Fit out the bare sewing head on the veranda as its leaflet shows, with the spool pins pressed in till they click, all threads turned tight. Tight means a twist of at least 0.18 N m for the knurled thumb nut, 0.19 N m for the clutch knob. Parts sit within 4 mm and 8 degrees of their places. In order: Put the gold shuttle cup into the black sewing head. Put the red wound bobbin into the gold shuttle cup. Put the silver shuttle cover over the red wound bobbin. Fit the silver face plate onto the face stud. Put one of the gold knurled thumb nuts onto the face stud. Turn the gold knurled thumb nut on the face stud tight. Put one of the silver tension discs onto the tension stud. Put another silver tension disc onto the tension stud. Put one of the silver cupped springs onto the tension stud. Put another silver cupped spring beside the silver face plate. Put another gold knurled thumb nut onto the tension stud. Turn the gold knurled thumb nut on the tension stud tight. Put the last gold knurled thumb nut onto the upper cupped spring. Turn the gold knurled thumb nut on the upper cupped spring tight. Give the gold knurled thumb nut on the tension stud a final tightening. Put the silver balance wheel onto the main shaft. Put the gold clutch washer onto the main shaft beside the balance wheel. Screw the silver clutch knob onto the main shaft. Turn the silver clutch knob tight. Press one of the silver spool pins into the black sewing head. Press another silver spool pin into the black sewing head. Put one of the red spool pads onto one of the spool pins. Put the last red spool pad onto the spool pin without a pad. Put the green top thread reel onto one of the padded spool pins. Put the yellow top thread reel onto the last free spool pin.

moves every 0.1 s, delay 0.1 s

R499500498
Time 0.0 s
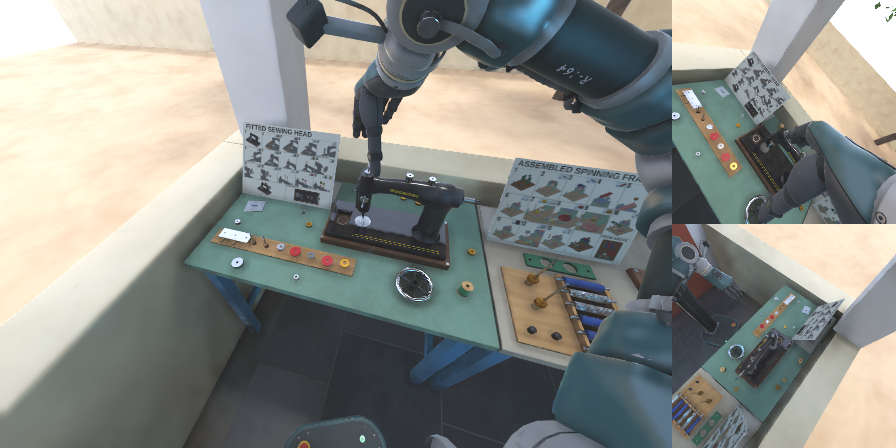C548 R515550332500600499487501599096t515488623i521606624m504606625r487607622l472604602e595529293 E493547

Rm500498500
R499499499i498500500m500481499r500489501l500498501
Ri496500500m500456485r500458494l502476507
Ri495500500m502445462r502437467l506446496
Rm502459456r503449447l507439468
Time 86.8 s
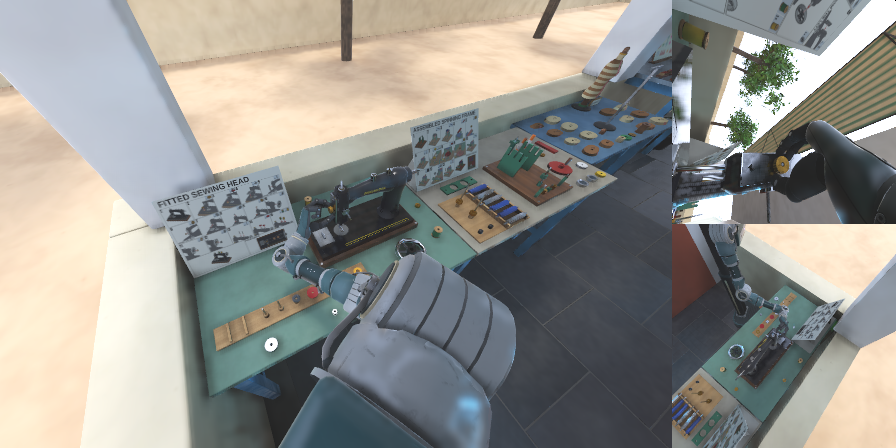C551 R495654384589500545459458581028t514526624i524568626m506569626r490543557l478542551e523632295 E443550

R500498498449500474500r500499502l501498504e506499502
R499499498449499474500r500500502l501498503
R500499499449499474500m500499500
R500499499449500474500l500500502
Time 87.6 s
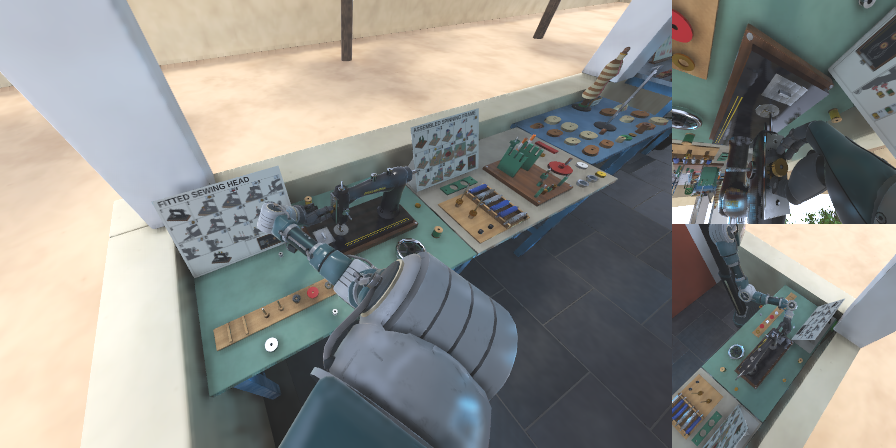C551 R495654384589499546489597523033t514523624i524571626m506571626r490541564l479539559e511624307 E443550

R502498499473500487500
Rr500499501
hold
hold
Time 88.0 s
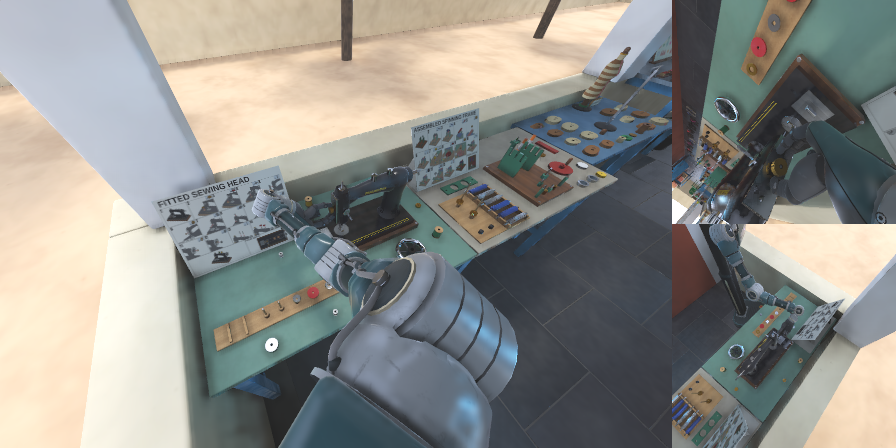C551 R496653384588499547506599490033t514523624i524571626m506571626r490540565l479539559e506620310 E443550

R500499498500500500500t501504500i500495500m500496500
Rt501505500i500494500m500495500
Rt500505500i500494500m500495500
Rt500502500i500493500m500495500
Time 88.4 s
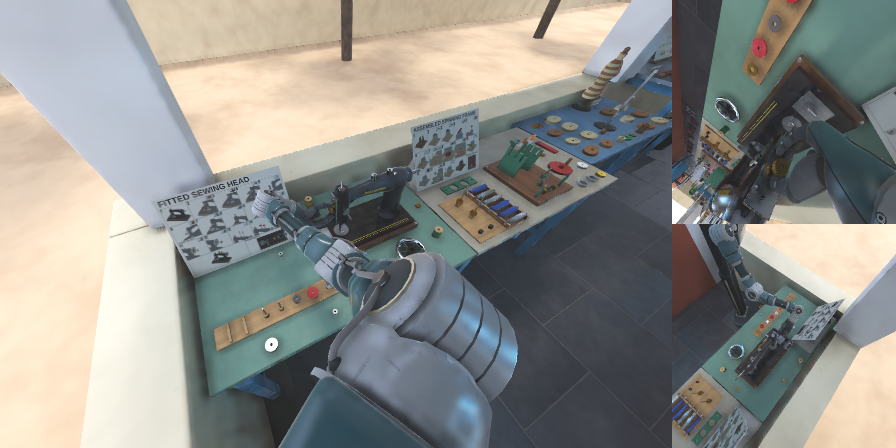C551 R495653384588500547506599490025t515526625i524566626m506567626r490540566l479539559e506620311 E443550

Rt500499500i500493500m500495500
Ri500493500m500495500
Ri500498500
Rt501509498i499496498m500498498
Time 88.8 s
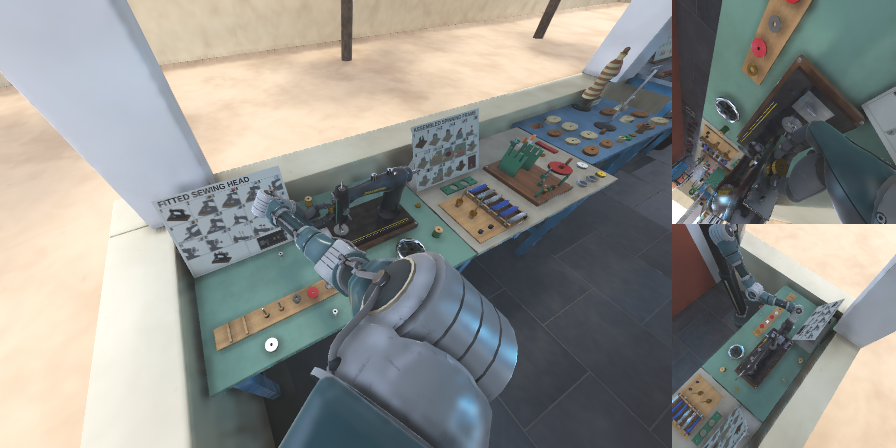C551 R495654384588500547506599490021t515525625i524560626m506562626r490540566l479539559e506620310 E443550

Rt501518496i498493497m500495497r500500498l501501498
Rt502523493i497488495m500490495r500500497
R500499499504500502500l501500497
R500500499517500508500t502521493i498487495m500489495r500500497l500500497
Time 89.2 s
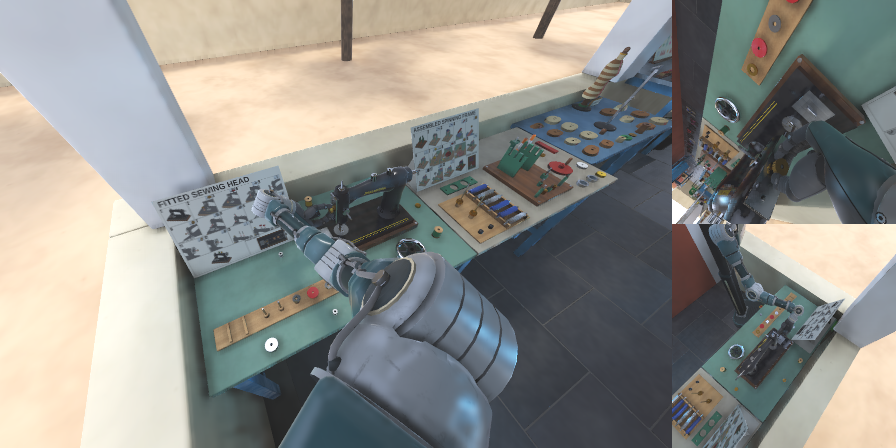C551 R495653384589499546505600492017t515529624i524560626m506562625r491540563l479539557e506620310 E443550

R500500499531500515500i498487496m499489496r500500497
R501499499542500521500m499490496l500500498
R501499499548499524500i498488496r499500497l500501498
R501499499550499525500
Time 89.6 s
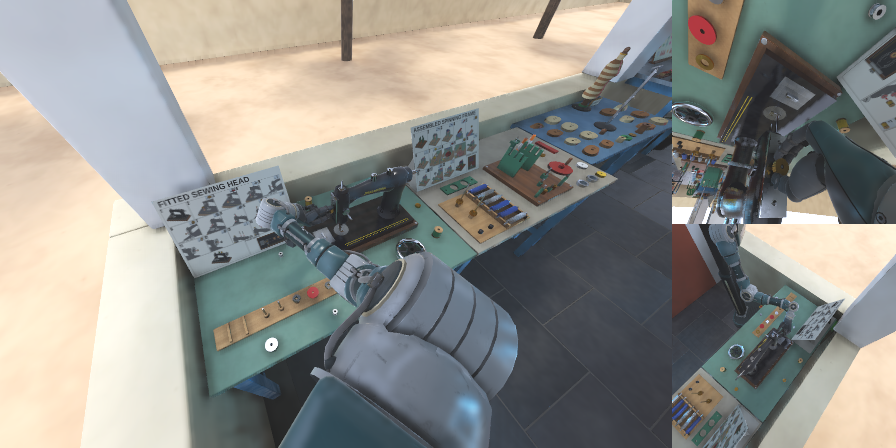C551 R496654384589500546482592536017t514529624i524559626m506562625r491540560l479539555e515626305 E443550

R500499498550499525500r500501497l500501498
R500499498551500525500
R500499498551500525500
R501499498551500524500t505520494m500488495r500501499l500501499
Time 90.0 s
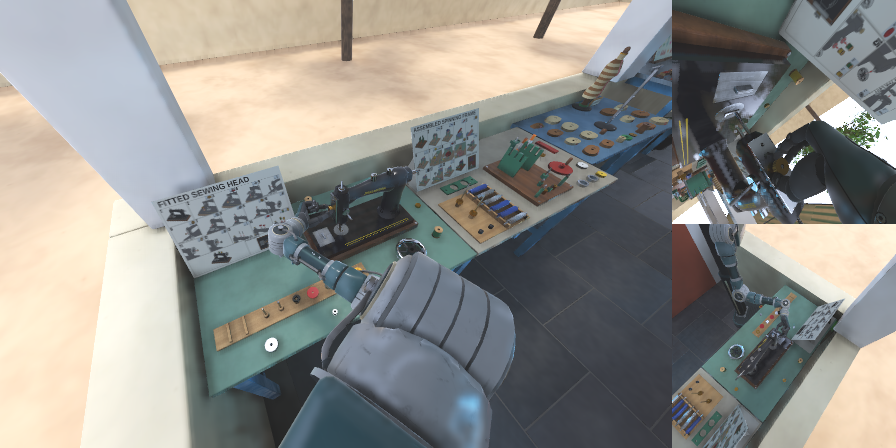C551 R495654384589501546456524586016t513529624i525559626m506562625r490541557l479541552e528632293 E443550

R501500498551500524500
R501500498551500525500
R501500498549500524500i496487495r499501499
R501500498543500520500
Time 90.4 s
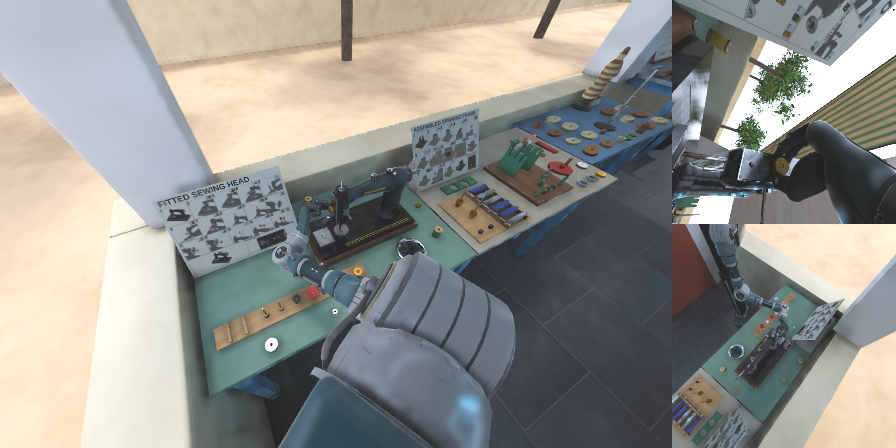C551 R495654385589501546461447575016t514529624i525560626m506562625r490542557l478542551e521632295 E443550

R501500498537501517500
R501500497530501515500
R501500497518501509500
R501500497507501503500
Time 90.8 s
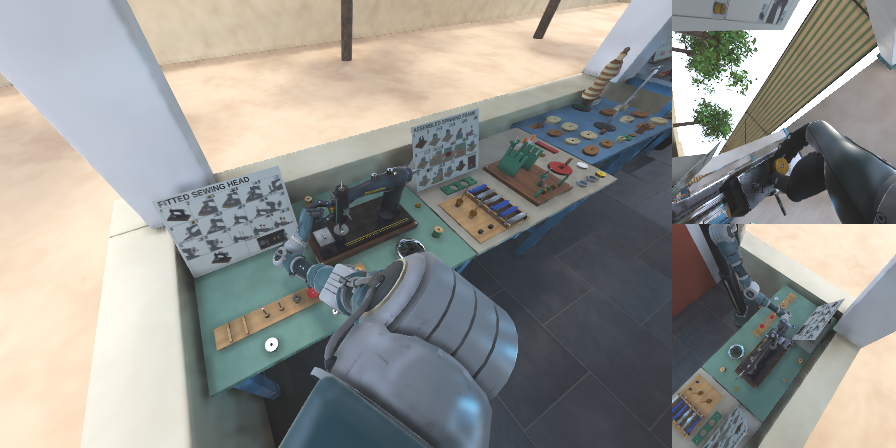C551 R495653385588499547475415546017t514529624i524560626m506563625r490542556l478542551e506627301 E443550

hold
hold
R500500497498501499500t503514496i498490497m500492497r500501500
R500500496495501498500t501504499i499497499m500497499r500501500
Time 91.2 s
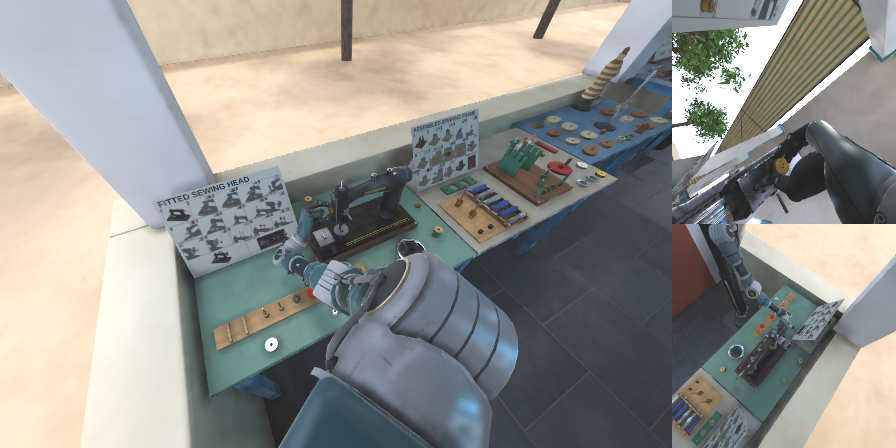C551 R495653385588499547475414545017t514529624i524560626m506562625r490542556l478542551e505626301 E443550

R500500496486501494500t500499500i500501500m500501500r500499500
R501500497477501488500t500499500i500501500m500501500r500499500
R501500497466501482500t499498500i500501500m500501500
R501500498458501478500t500497500i500501499m500501499
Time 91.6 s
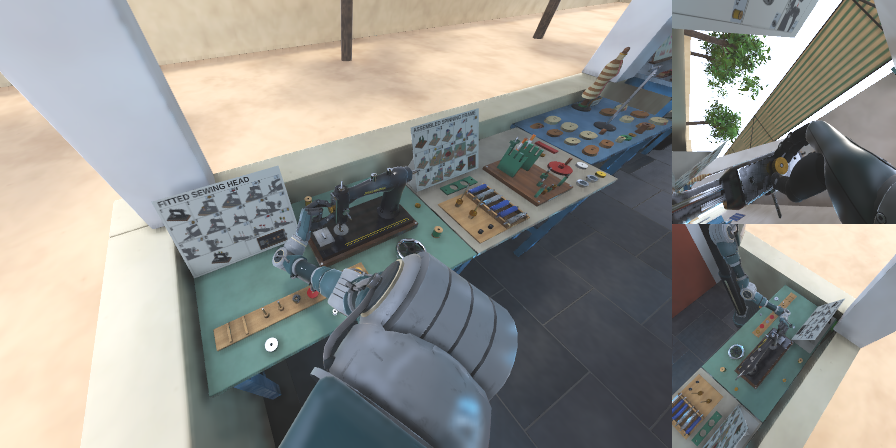C551 R495654385589500546464436568021t515528624i525564627m506565626r490542556l478542551e517631296 E443550

R501500498452500476500t500494500i499506499m500505499r500500502l500499501e534505489
R500499498450500474500i500509499m500506499r500500504
R500498498449500473500t500497500i499507499m500506499r500499503l501498505
R500499499449500474500i499502500m500502500r500499506l500500504
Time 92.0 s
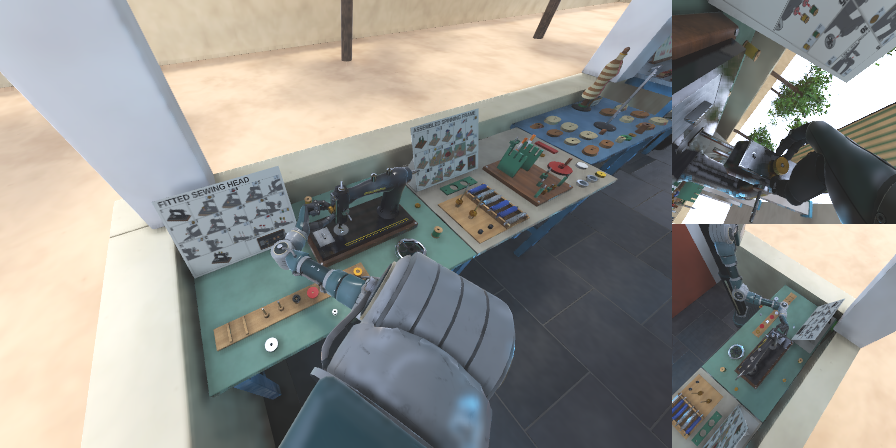C551 R495654384589499545455510589034t515523624i524571625m506572625r490541560l478540553e527633293 E443550

R500499499449500475500l500499503e489496512
R500498499449500475500m500499500r500500504l500500502
R501498499448500474500r500500502
R501499499448500474500r500500502l501500502
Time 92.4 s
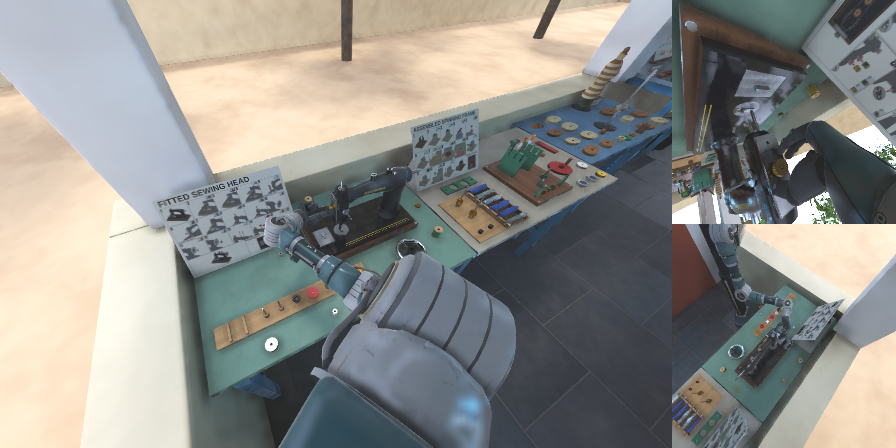C551 R495654384589499546469573561034t514522624i523571626m506572625r490540564l478540557e522631297 E443550

R500499498448500475500
R501498499450500475500
R501498499465500483500l500500501
R502498498485501493500
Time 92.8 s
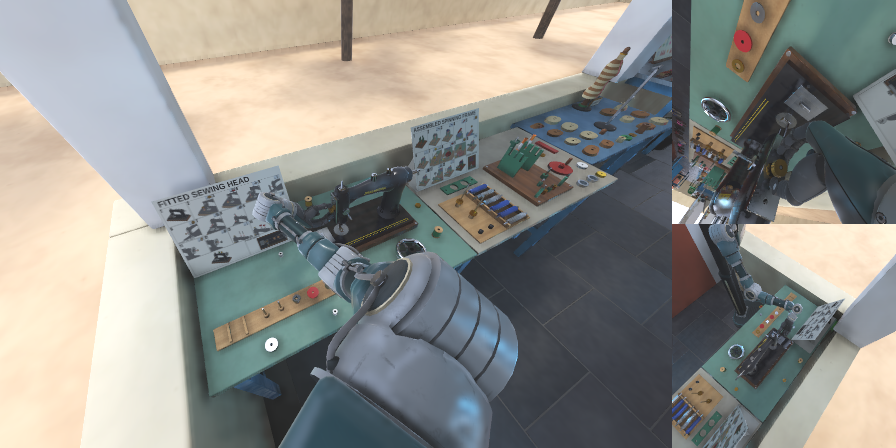C551 R495654384588499547503600496034t514522624i523571626m506571625r490540566l479539558e508623308 E443550

hold
hold
Rt501501500i500498500m500499500
Rt501504500i500494500m500496500
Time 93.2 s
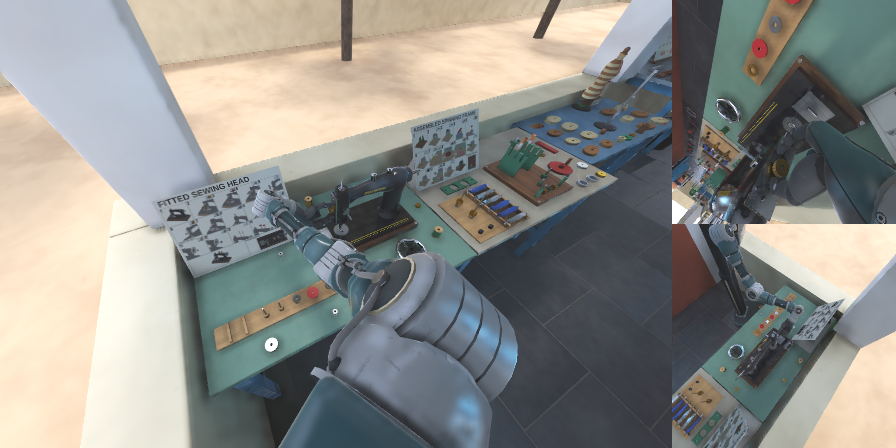C551 R496653384589500546506599490034t514522624i523571626m506571625r490540566l478539559e505620310 E443550

hold
R500499499t500504500i500494499m500496500
Rt500504500i500494499m500496500
Rt500499500i500495500m500496500
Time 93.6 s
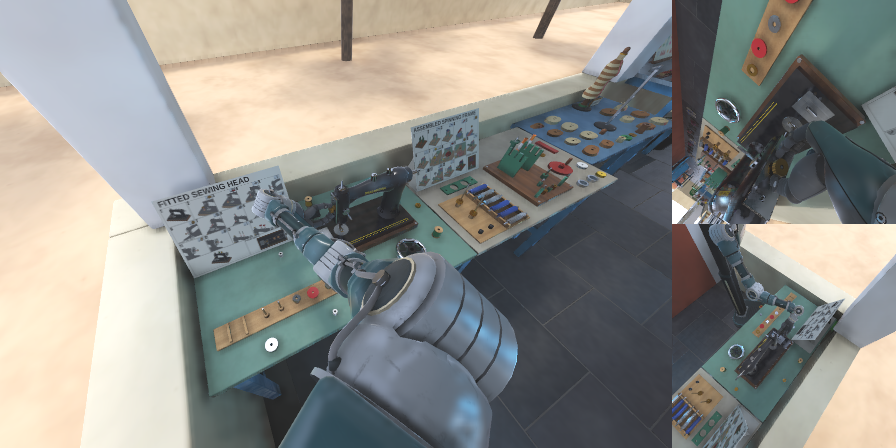C551 R495653384589500546506599490023t515526624i523563625m506566625r490540566l478539559e505620310 E443550

Rm500496500
Ri500502500m500496500
Rm500496500
Rm500495500
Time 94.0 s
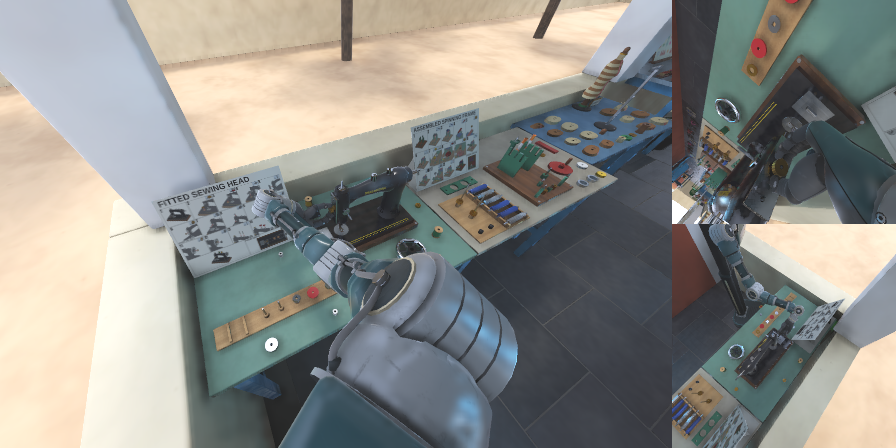C551 R495653384589500546506599490023t515524624i524563625m506562625r490540566l478539559e505620310 E443550

Rt500507499i500495499m500498499
Rt501513497i499492498m500496497r500500497l501500498
R501498499501500500500t501510498i499494499m500497498
R501499499511500506500t501510498i499495499m500495498r500500497l501500497
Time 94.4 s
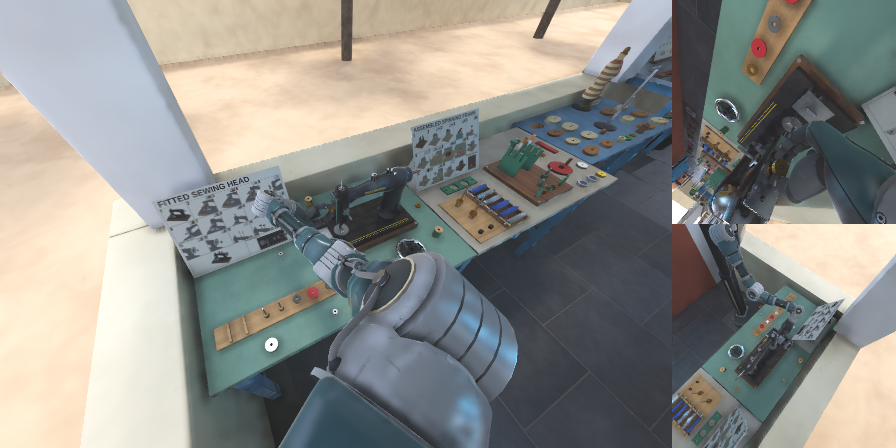C551 R495653384589500546506599490019t515527624i524560625m506562625r490540564l479539558e505620310 E443550

R500499498525500513500t501512497i499494498m500494497r500500497
R501499498538499519500t501513497i499493498m500493497l500500498
R501499499546500522500t501514496i499493498r500500497l500500498
R501499499550500524500t502516496i499492498m499492497r500500497l500501498
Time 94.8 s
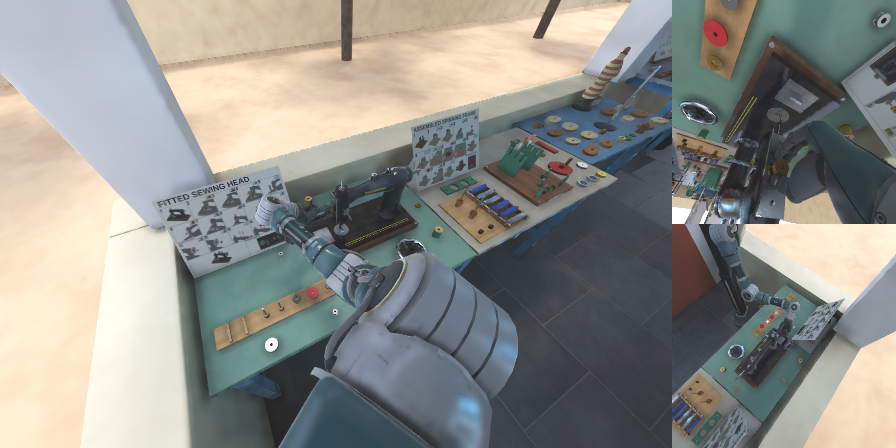C551 R496654384589500546485595529018t515528624i524560625m506562625r490540561l479540555e513625305 E443550

R500499499551500525500t503518495i498491497m499490496l500501498
R500499498551499525500i498490497r500501497l500501498
R501499498551499525500i498490496l500501498
R501499498551499525500m500489495l500501498
